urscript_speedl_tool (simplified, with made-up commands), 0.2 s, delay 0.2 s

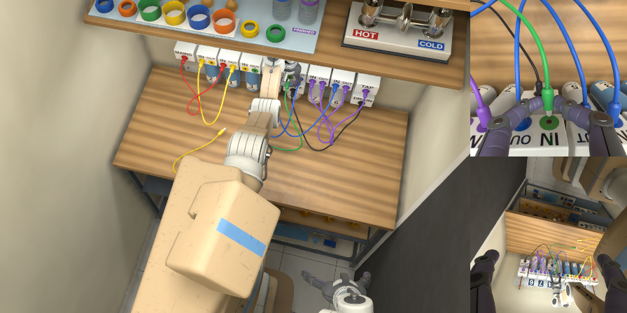R 179 1085 195, 2 87 48, -100 0 3, 126, tips 0 -74 146, 0 74 147. L 121 1415 985, 2 100 8, -96 0 26, 9, tips 0 12 145, 0 -13 146. Base. Camera 1622, -5 90 43, 100 6 0

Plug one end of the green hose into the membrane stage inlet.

right: speedl(in_tool([0.000, 0.000, 0.000, 0.00, 0.00, 0.00]), a=5)
right: rq_move(0)
right: set_thumb([0.000, 0.000, 0.000])
right: set_index([0.000, 0.000, 0.000])
left: speedl(in_tool([-0.033, 0.000, -0.005, 0.02, 0.08, 0.08]), a=5)
left: rq_move(255)
left: set_thumb([0.000, -0.053, -0.052])
left: set_index([0.000, 0.066, -0.090])
set_base([0.000, 0.000, 0.00])
